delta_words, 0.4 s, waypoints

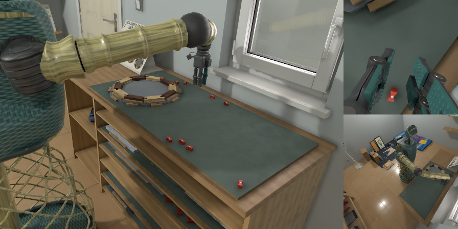R 177 539 1423, 0 100 0, 62 0 78, 30. Base. Camera 625, 2 46 89, 100 -5 0

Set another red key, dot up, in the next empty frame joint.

R right 65 down 11 near 42 tipaway 0 close 1 B500500500
